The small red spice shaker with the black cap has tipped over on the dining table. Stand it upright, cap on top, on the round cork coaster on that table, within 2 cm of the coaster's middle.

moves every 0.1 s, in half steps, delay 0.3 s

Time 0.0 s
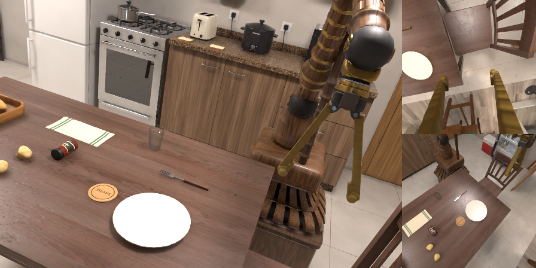C527 R586603413489597477590500457140

hold
R491500505500502500500
R479502512500504500495
R457504525503512498500
R434506539505524497496
R422506546504530495500
R421508547506534494500
R421508547507536496500
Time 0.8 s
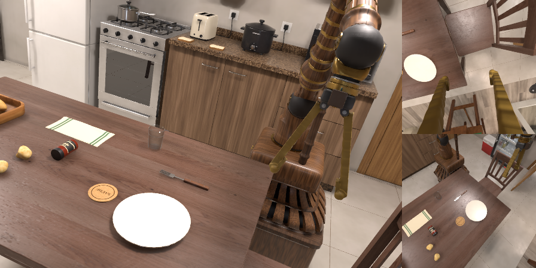C527 R577604419489597480586499448133

R422510546508538498495
R424510545508538498500
R422510546508536498497
R422508546508536498500
R422510546508538498497
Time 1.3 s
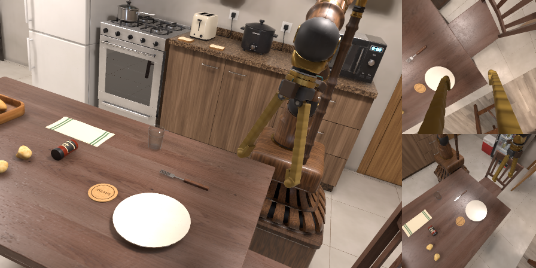C527 R555607431489599489563499422128

R422512546508538498500
R424512545506536499500
R424512545507536500500
R422512546507538500495
R424514545507538500500
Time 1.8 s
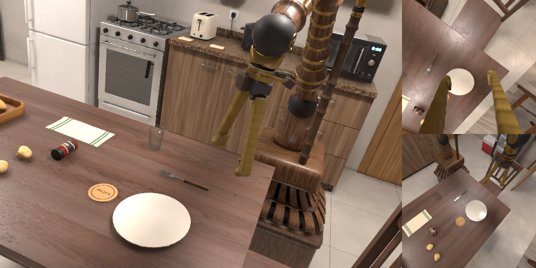C527 R534610444490600498532502405122

R424514545507536500497
R422514546508536502500
R424514545508536502500
R424516545508536502500
R424516545506536503495
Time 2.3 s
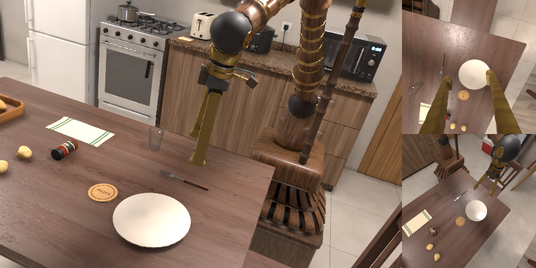C527 R512614456492599508496507400115

R424518545506538503500
R422514546506538503497
R424518545508536502500
R424516545506536503497
R424520545508536505500
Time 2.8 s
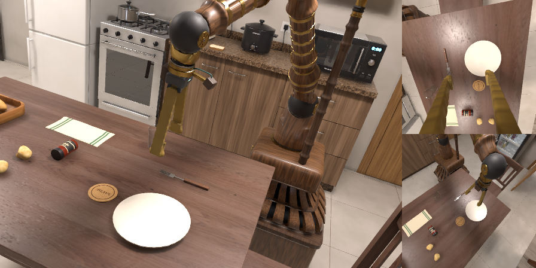C527 R491619469496599516461513409108

R424518545508536505500
R421520544508536505500
R424520545508536505495
R424524545508536505500
R424522545509536507497
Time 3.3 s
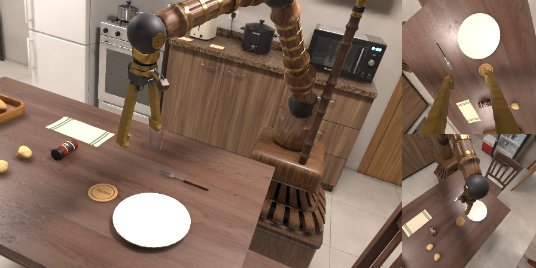C527 R469624481500597522432516429105

R422524546509536507500
R422524546507536508500
R424526545507536508500
R424526545508536509495
R424530545508536509500
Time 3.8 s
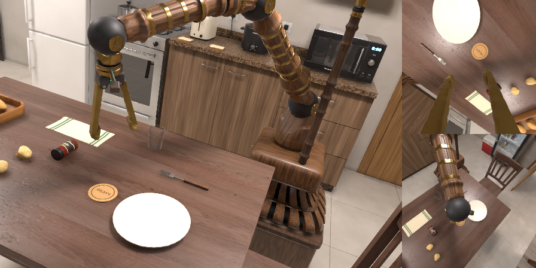C527 R447630493505596527411516458098

R424530545508534509497
R424532545508534509500
R424534545508536509500
R426538544506536510500
R428542543506534510500
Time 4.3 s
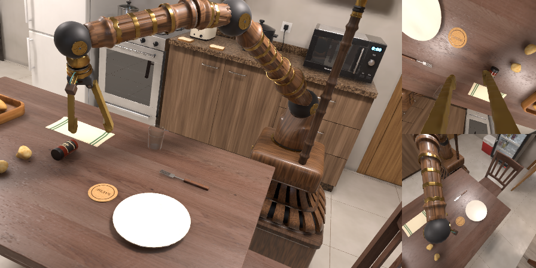C527 R426638505508595531401511493091

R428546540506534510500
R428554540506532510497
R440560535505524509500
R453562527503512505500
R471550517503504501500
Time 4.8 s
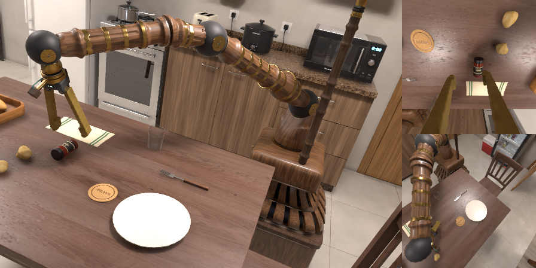C527 R406651517511594533404502527091

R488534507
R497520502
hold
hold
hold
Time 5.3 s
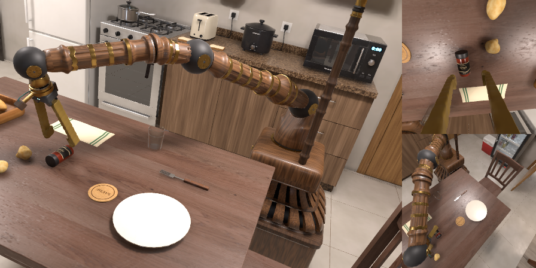C527 R399663521512593534405500532088

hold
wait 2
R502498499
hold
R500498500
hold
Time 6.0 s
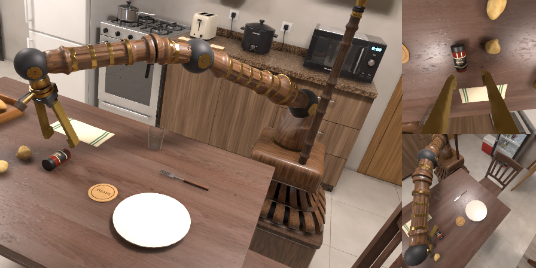C527 R399663521512593534405500532088

hold
R501494481497502502500
R501488458494502501500
R500484437490502503500
R501488427489504504500
R501496442490504503500
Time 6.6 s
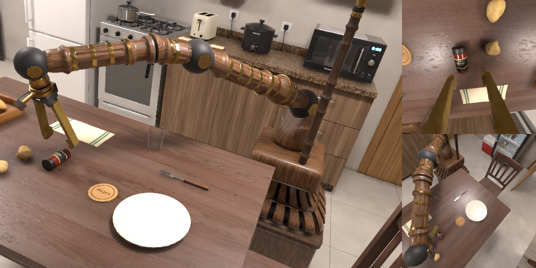C527 R399661517511594532406500533088

R501508467494502501500
R501508486496500500500
hold
hold
hold
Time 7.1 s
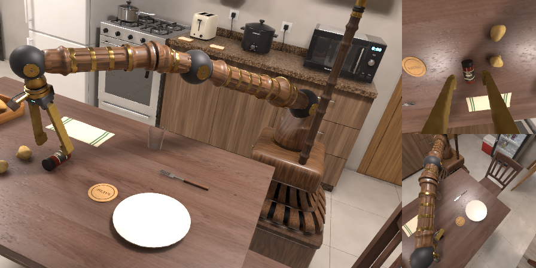C527 R399661504509596525406500535088

R501508502
R502518503500500500482
R502530503
R502536503
R499538503
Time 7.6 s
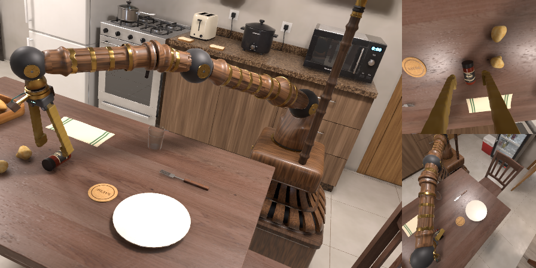C527 R399663504509597524406500535088

R499534503
R501524502498502501460
R500512500498502501460
R500504500500500500468
hold
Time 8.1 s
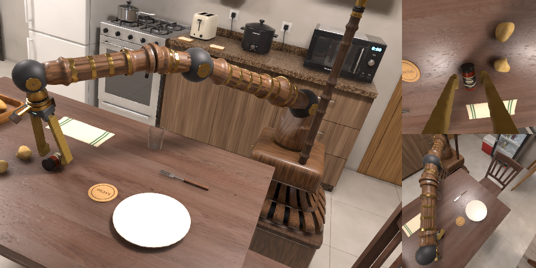C527 R399672505509597524406500535064

hold
hold
R500500500500500500490
R500500500500500500490
R500496500
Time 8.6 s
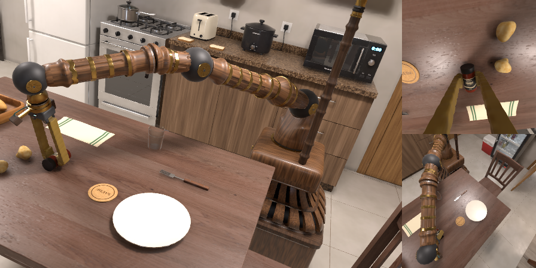C527 R399673505509597524407500535042

R502484499499500503500
R502470499498500504500
R504458495493500509500
R508454493489502513500
R509452492489504516500
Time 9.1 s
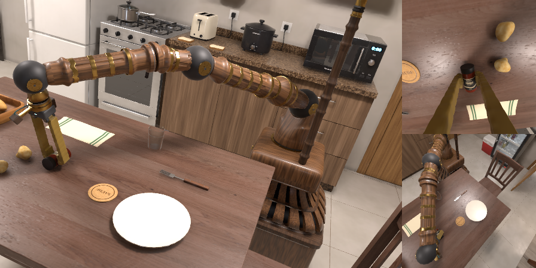C527 R400670505508597524407499535042

R510460494489504516500
R509470495489502513500
R505484497492502507500
hold
hold
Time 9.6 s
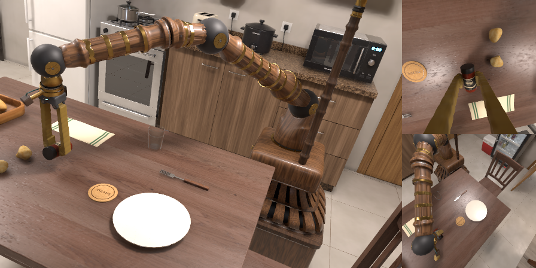C527 R402660503496599514408491538042

R503488498496500505500
R508478493493502511500
R515466486485504518500
R523462484480506521500
R528454481475506524500
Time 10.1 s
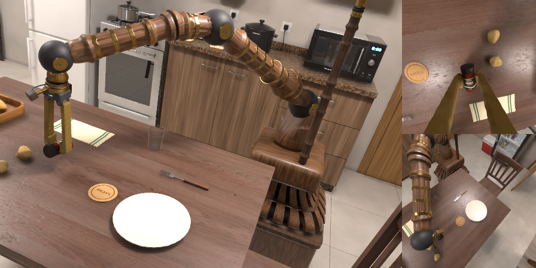C527 R403657502492599510409488540042

R533458478473506525500
R536462479473506525500
R538466478474506522500
R538468478474506522500
R539472475471508522500
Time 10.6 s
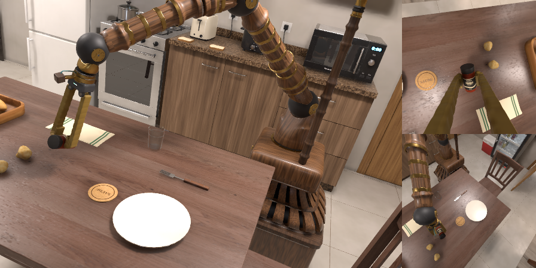C527 R411647497469595490416478549042

R542476473470506520500
R544478472470506520500
R546482471470506520500
R547488473472504519500
R548494472469504518500
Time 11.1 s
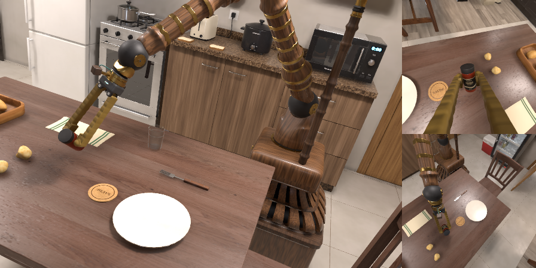C527 R422640489449580468424476561042

R551498468469506518500
R553506464468504517500
R547514470468504517500
R547524470467502515500
R542532473467502515500
